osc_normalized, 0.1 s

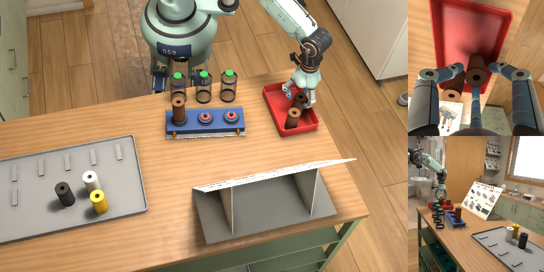R 382 495 86, 0 0 -100, -1 100 0, 54, tips 0 -35 146, 30 17 146, -31 17 147. Base. Camera 1392 249 1276, -56 -5 -83, -10 99 1

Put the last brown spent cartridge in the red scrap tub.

[0.017, -0.063, 0.136, -0.001, 0.000, -0.028, 0.24, 0.000, 0.000, 0.000, 0.000, 0.000, 0.000, 0.000, 0.000, 0.000, 0.000, 0.000, 0.000]
